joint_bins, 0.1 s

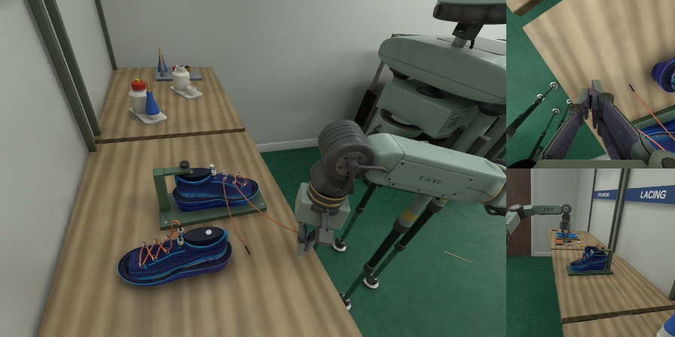R joints -72 112 77 98 66 99 -82, 682 156 137, 0 -1 -100, 79 -62 0, 3. Torso joints 603. Base. Camera 960 341 577, -43 -64 -64, -87 48 10

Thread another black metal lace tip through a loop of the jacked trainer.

129 125 134 136 132 120 89 0 127 128 128 128
